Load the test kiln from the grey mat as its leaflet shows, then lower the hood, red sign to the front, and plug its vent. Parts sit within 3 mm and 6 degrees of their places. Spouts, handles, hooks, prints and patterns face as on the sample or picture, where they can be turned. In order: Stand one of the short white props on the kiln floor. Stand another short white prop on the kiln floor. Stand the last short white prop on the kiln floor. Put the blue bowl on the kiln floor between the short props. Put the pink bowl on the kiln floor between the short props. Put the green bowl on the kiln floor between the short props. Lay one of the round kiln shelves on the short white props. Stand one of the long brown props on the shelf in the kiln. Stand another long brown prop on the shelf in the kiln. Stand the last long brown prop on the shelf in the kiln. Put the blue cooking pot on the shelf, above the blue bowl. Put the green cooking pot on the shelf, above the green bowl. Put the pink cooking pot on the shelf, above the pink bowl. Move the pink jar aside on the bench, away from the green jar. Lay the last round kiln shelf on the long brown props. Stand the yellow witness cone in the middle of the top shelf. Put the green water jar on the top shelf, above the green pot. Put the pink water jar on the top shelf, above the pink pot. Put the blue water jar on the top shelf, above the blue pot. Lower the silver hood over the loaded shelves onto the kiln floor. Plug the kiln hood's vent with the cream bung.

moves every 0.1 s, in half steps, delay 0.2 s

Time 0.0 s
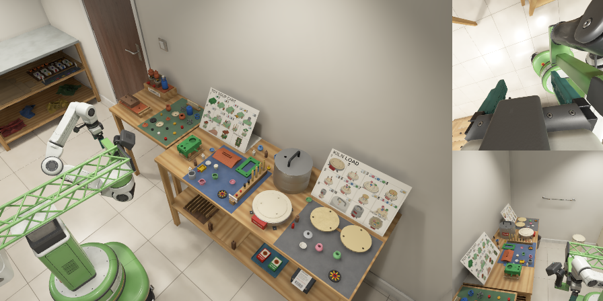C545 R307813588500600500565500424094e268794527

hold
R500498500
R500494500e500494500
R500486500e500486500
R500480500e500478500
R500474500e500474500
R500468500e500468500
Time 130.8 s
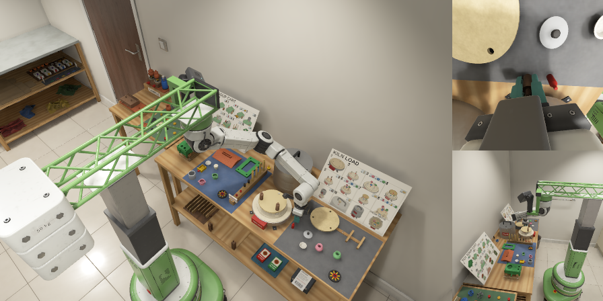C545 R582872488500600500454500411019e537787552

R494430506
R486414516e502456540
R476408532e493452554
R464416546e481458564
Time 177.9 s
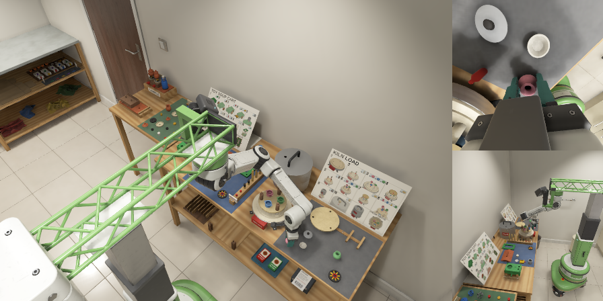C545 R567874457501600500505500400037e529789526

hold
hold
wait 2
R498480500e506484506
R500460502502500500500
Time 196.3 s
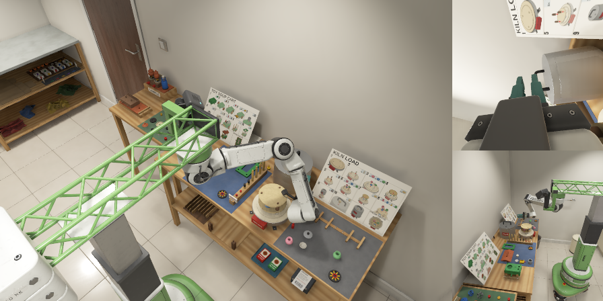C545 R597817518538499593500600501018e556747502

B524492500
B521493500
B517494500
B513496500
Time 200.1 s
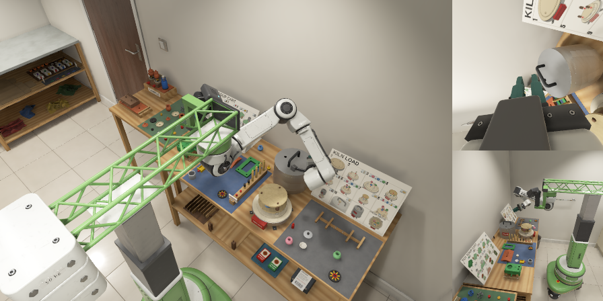C545 R594799529512547587509587451018e554723537

R450514460432456483500e431536581
R461506444426452481500e429540573
R473490440428450479500e429542565
R483474442434450481500
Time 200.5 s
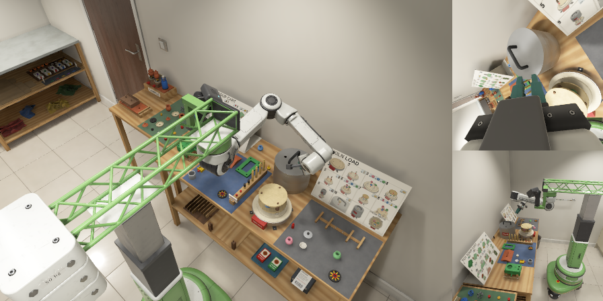C545 R582801519496587549542545422018e540730554

R490464450440456483500
R496462460450462486500
R498464472462470490500
R500474484474480494500
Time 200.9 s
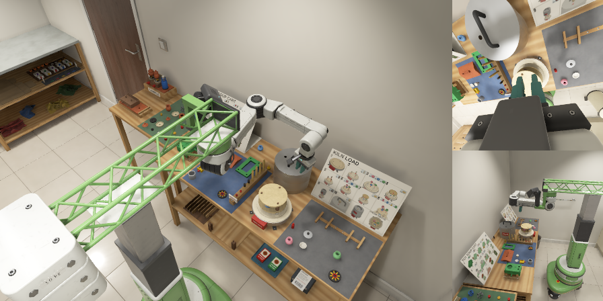C545 R580795510498599512568510427018e527738564

R500486492
R500496496496498500500
hold
R500500502
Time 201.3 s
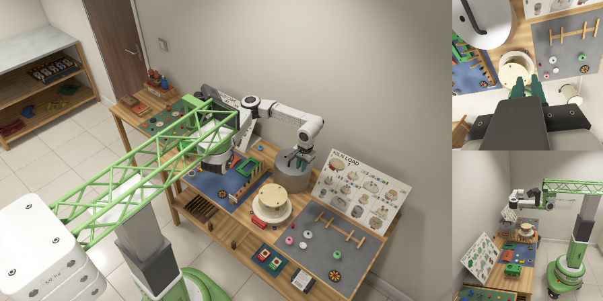C545 R580791507500600500574500433018e523741566

hold
R500508500500498500500
R500528500500496500500e500510500
R498554504498492500500e492526506
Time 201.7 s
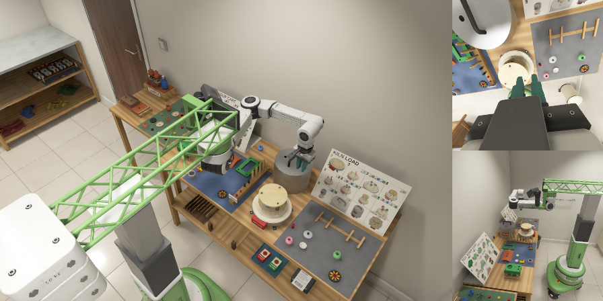C545 R580792508500600500575500433018e523742566

R494576514496486500500e478548510
R488586530494482502518e460558518
R481580552494480502500e442552521
R473562574494478502500e424542525
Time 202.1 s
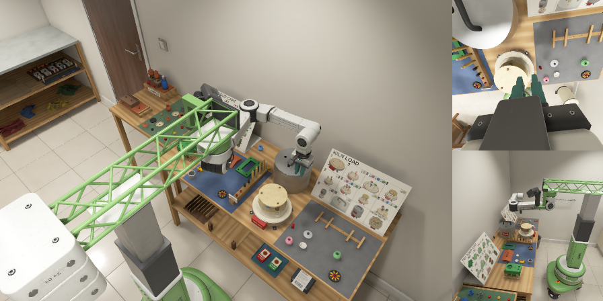C545 R579806511499600497580499441018e519750568

R469538588494480502500e418528523
R465522596494482502500e418516519
R465510598496484502500e418506517
R465504600496484502500e422500513
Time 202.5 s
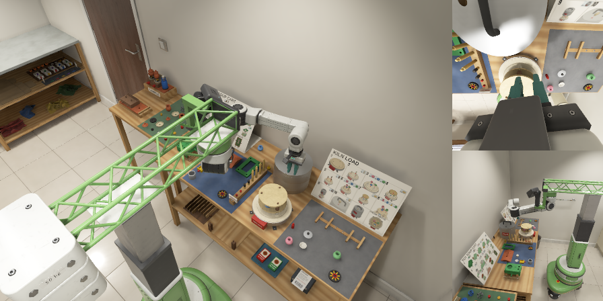C545 R573817529498600492588498453033e502757573

R465504600496484502500
R465504600496484502500
R465504600496484502500
R465504600496482502500e450498502
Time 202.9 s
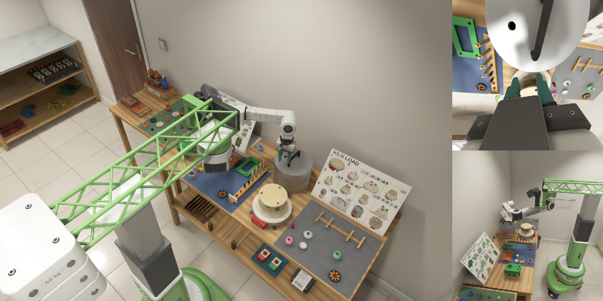C545 R566818551498599488593498464036e486758575

R467510598496482502500e460500500
R467522594494482502500e468508498
R469540588494480502500
R475562574494478502500
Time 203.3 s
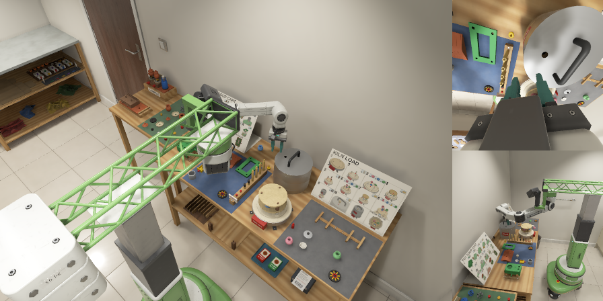C545 R559820572499599484597498477036e477759575

R483582552496480502500
R490596532496480502500e504550488
R496604514496482502500e510552486
R500602502496484502500e514554484
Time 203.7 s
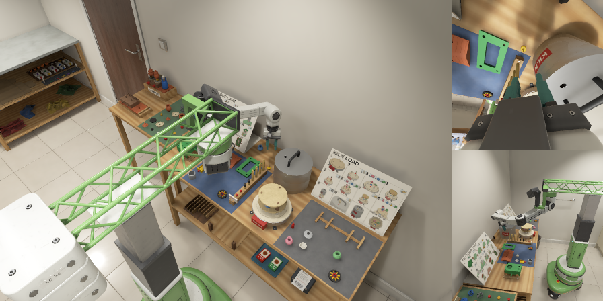C545 R554840585500598479600499495036e476768573

R502594498496486502500e514552482
R502576500498488500500e512542484
R500556500e510530488
R500534500e506516494
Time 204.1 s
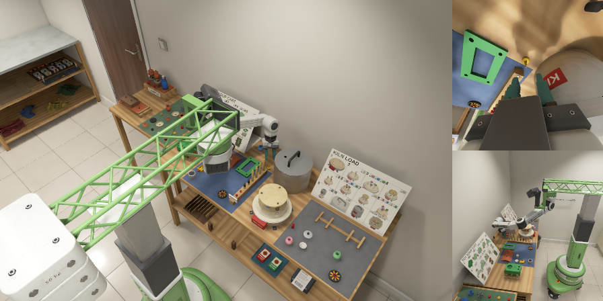C545 R554857585501597476600500504036e479779570

R500514498
R500502498500498500500
R500498500
R500498500500500500500
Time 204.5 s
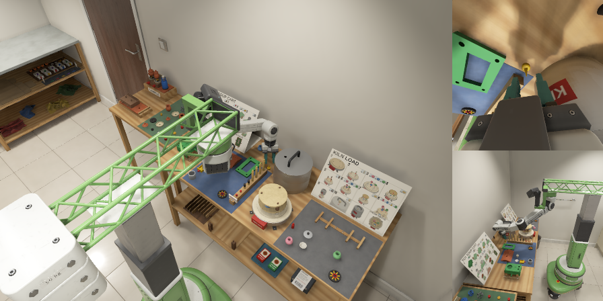C545 R554862585501597476600500505036e480782569

hold
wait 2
R498514498
R496530498
R498540498
